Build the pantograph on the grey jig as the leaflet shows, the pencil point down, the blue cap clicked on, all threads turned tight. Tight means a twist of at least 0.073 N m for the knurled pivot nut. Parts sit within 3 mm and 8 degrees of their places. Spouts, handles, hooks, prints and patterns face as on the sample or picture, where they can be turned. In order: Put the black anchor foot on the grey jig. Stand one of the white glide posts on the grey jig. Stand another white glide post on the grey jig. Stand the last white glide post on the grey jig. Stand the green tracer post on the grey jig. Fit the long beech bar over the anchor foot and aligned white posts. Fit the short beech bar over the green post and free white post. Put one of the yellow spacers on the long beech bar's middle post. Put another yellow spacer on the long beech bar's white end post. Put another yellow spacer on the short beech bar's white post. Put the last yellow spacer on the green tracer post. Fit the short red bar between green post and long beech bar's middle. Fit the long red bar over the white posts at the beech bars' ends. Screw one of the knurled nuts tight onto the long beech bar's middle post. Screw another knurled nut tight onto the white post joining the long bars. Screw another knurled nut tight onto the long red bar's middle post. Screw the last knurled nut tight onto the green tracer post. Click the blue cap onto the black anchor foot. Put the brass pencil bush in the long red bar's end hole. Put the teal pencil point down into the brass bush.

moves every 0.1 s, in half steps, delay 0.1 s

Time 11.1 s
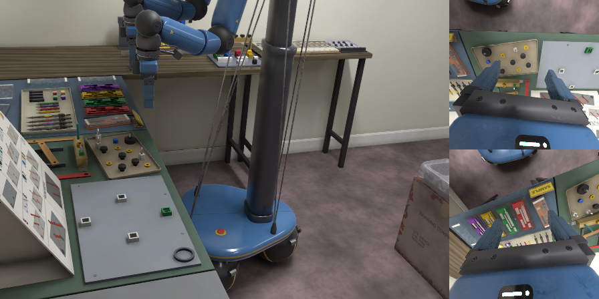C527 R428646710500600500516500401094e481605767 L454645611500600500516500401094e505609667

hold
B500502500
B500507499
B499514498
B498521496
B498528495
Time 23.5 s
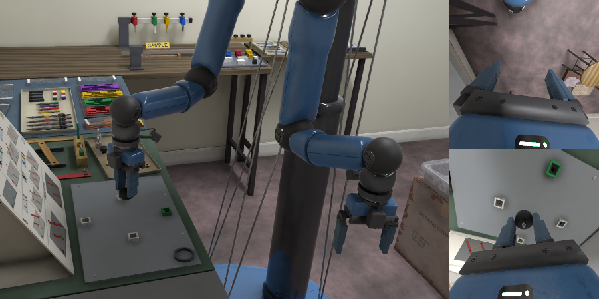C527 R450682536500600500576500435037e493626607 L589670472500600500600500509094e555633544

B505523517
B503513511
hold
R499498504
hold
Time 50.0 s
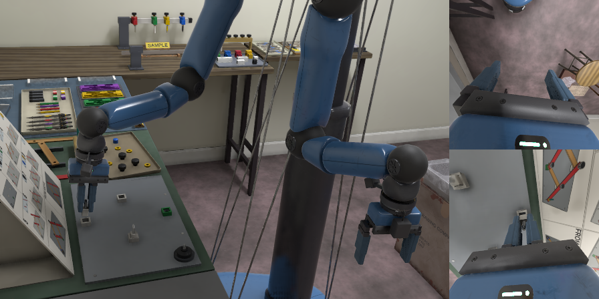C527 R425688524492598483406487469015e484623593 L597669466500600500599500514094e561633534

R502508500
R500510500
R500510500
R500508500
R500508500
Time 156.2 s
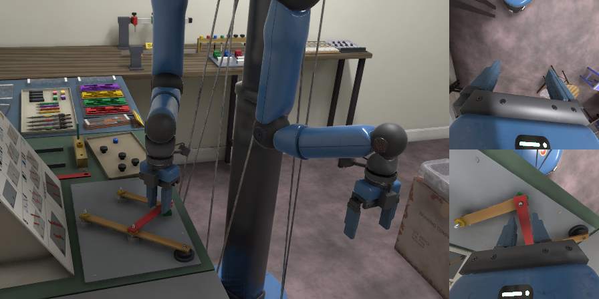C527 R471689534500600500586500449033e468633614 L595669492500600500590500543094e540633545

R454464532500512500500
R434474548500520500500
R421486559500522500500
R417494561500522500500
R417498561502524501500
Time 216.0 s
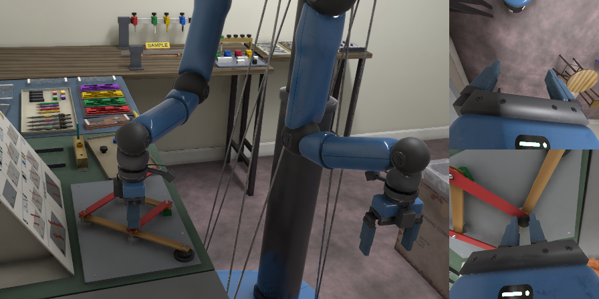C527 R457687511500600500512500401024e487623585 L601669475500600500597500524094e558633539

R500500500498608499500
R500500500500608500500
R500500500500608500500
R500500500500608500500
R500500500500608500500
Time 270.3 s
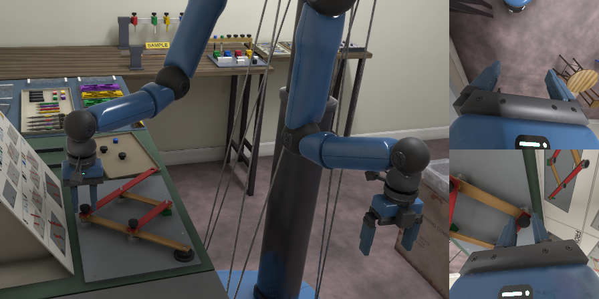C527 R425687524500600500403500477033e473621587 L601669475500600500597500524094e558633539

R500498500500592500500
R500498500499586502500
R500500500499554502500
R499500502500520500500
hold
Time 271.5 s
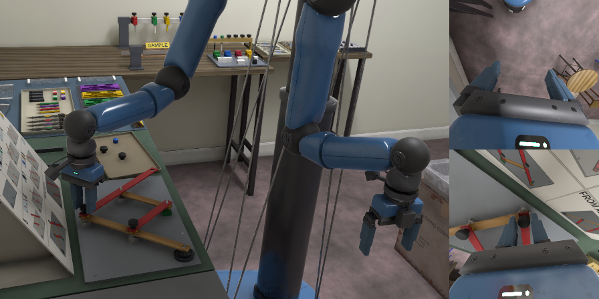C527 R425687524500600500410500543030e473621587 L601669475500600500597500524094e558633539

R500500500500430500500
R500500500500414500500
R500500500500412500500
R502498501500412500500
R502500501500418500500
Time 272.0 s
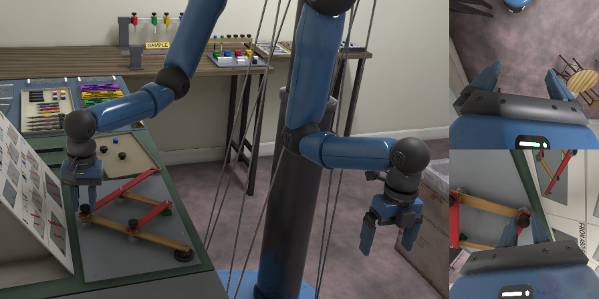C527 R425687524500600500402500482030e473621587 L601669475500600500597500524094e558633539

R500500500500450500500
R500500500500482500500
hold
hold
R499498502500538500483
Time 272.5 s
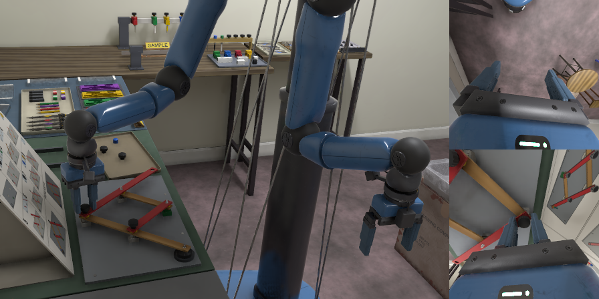C527 R425687524500600500417500444030e474621587 L601669475500600500597500524094e558633539

R499498502500574500500
R500500500500586500500
R500500500500586500500
R500500500500586500500
R500500500500580500500
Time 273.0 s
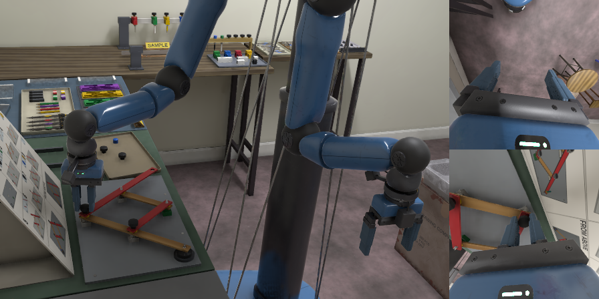C527 R425687524500600500400500502024e473621587 L601669475500600500597500524094e558633539

R500500500500550500500
R500500500500520500500
hold
hold
R500500500500500500510
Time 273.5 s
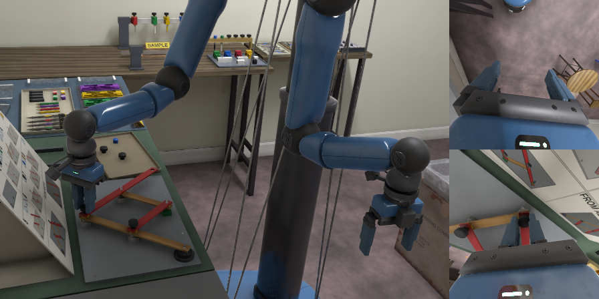C527 R425687524500600500408500540023e473621587 L601669475500600500597500524094e558633539

hold
hold
hold
hold
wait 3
R500500500500462500497
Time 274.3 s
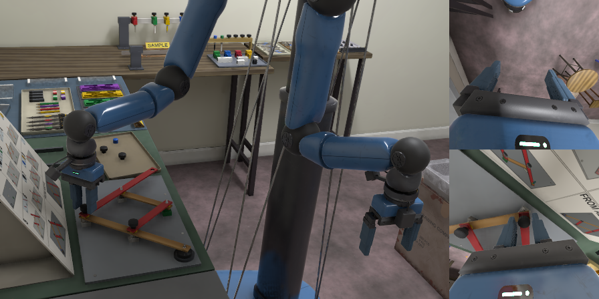C527 R425687524500600500408500540033e473621587 L601669475500600500597500524094e558633539

R500500500500422500500
R500498500500410500500
R500498500500410500500
R500500500500410500500
R500500500500410500500
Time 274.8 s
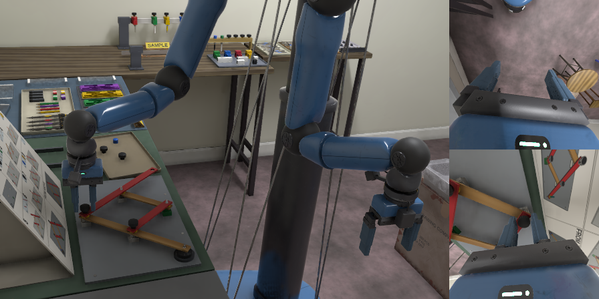C527 R425687524500600500405500468030e473621587 L601669475500600500597500524094e558633539

R499500502500410500500
R500500500500410500500
R500500500500410500500
R500498500501416498500
R500498500501450498500
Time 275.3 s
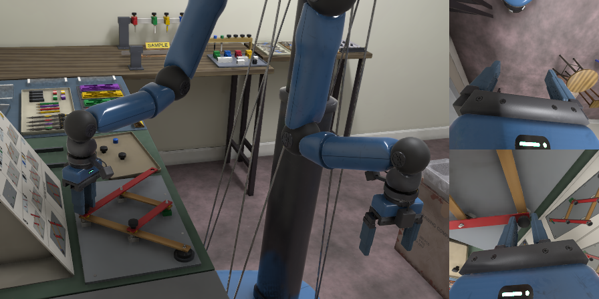C527 R425687524500600500463500407030e474621587 L601669475500600500597500524094e558633539

R500500500500484500500
hold
hold
R500498500500538500483
R500498500500576500500
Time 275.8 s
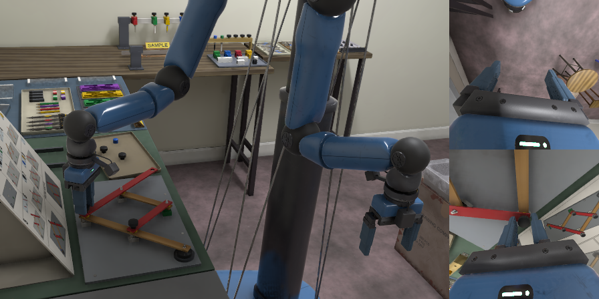C527 R425687524500600500472500404030e473621587 L601669475500600500597500524094e558633539

R500500500500588500500
R500500500500590500500
R500500500499590502500
R500500500499590502500
R500500500500590500500
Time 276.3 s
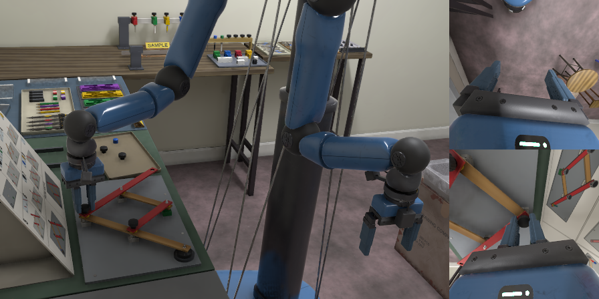C527 R425687524500600500410500457024e473621587 L601669475500600500597500524094e558633539

R500500500500584500500
R500500500500552500500
hold
R500498500500504500500
hold
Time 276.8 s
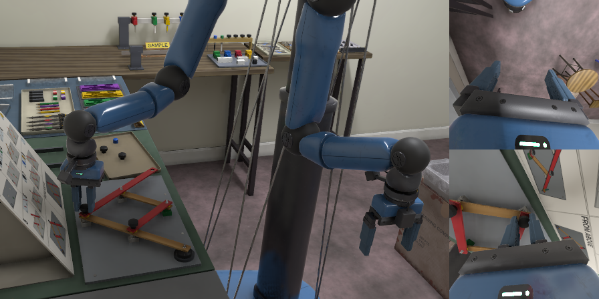C527 R425687524500600500400500503023e473621587 L601669475500600500597500524094e558633539

R500498500500502500510
hold
hold
hold
hold
hold
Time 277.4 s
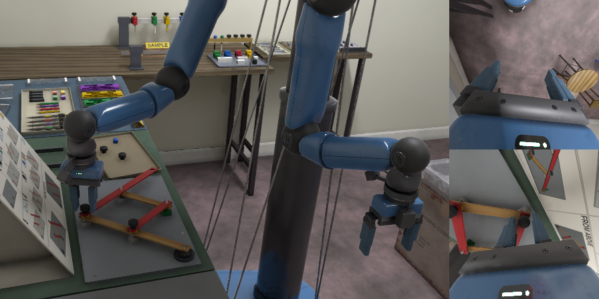C527 R425687524500600500400500504033e473621587 L601669475500600500597500524094e558633539

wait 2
R501490504500500500503
R501480509500498500500
R501478517500490500500
R502482528500478500500
R504490541500470500500
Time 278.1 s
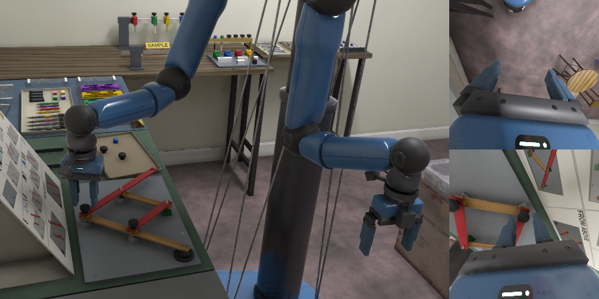C527 R425684526500600500400500501036e474622589 L601669475500600500597500524094e558633539

R504494552500466500500
R504498558500464500500
R505502556500464500500
R505504556500464500500
R506504554500464500500
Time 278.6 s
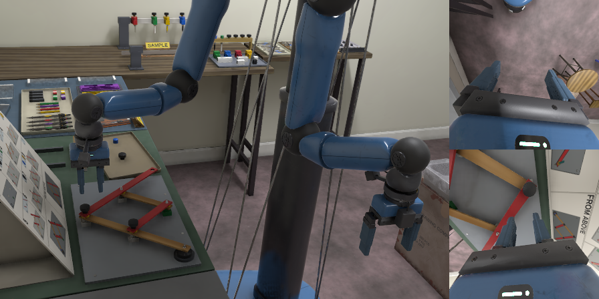C527 R426682540500600500405500469036e480627599 L601669475500600500597500524094e558633539

R506504554502464501500
R505504556502464501500
R505504556501464498500
R503504556501464498500
R504504554500464500500
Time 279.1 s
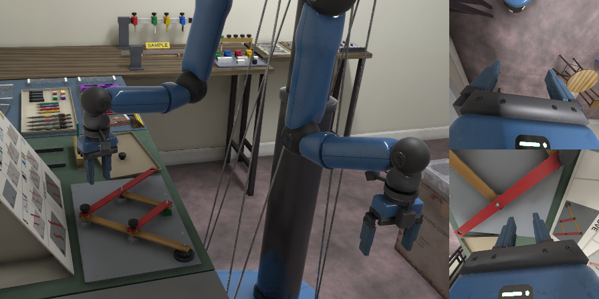C527 R427683556500600500422500438036e486631609 L601669475500600500597500524094e558633539

R506506554500464500500
R505506556502464501500
R505504556502464501500
R504504554500464500500
R504504554500466500500
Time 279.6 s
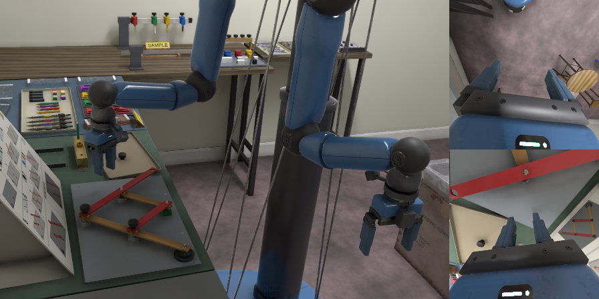C527 R429685571500600500448500415036e493633618 L601669475500600500597500524094e558633539

R505504556500464500500
R505504556502464501500
R503504556502464501500
R503504556500464500500
R506504554500464500500
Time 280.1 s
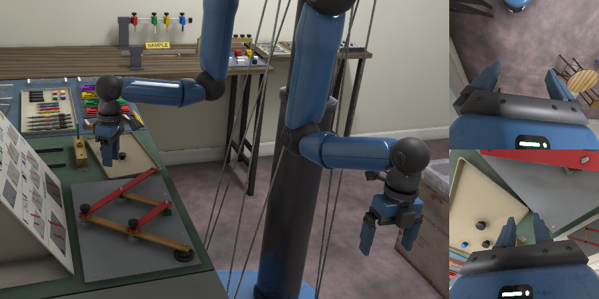C527 R430686587500600500480500402036e501633623 L601669475500600500597500524094e558633539

R506504554502464501500
R505504556502464501500
R505504556500464500500
R504504558501464498500
R504504560502464501500
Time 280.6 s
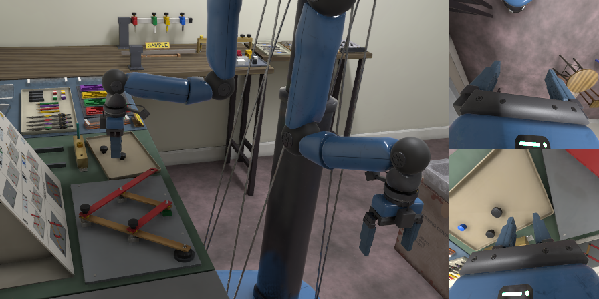C527 R431687602500600499515499401036e508633625 L601669475500600500597500524094e558633539

R504508558502466501500
R505510550500468500500
R504508533500474500500
R501506517502482501500
R499506508
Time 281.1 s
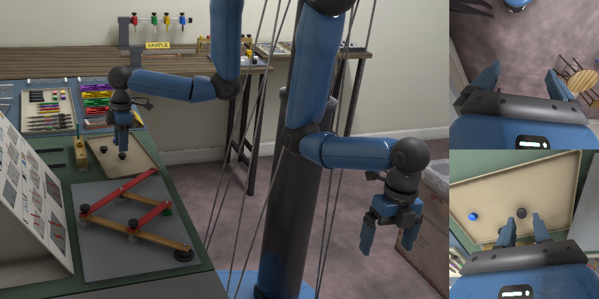C527 R432689616500600499545499411036e512633624 L601669475500600500597500524094e558633539

R501504504
R500502500500500500500
hold
R500500500
hold
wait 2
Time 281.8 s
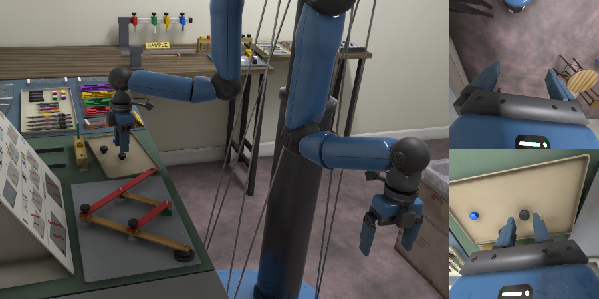C527 R432690617500600500548500412036e512633624 L601669475500600500597500524094e558633539

R500506500
R501514498
R501522498
R502526501
R500522500
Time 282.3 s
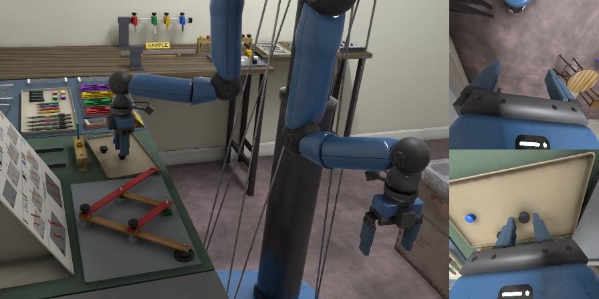C527 R432694617500600500548500412036e512633624 L601669475500600500597500524094e558633539

R500516500
R500508500
hold
hold
hold
R500500500500500500483
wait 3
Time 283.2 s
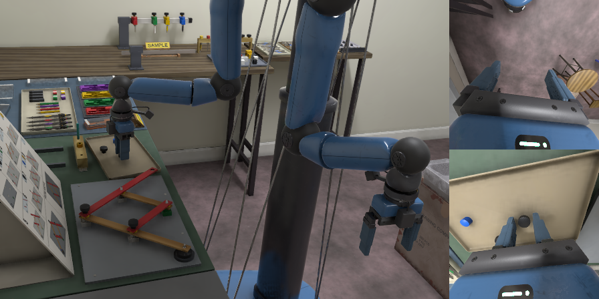C527 R432697617500600500548500412036e512633624 L601669475500600500597500524094e558633539

hold
hold
hold
R500498500500500500493
R501492498500500500504
R502484494
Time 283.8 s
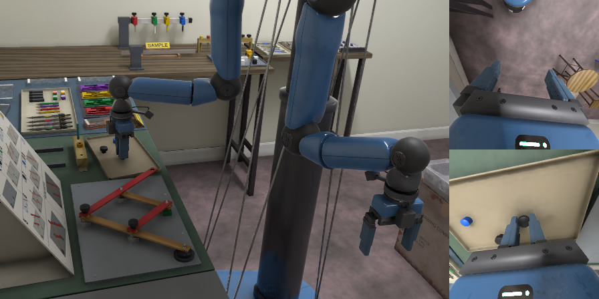C527 R432697617500600500548500412023e512633624 L601669475500600500597500524094e558633539

R503480490500494500500
R502482486500484500500
R504484480501474498500
R507484471500468500500
R507486464500464500500
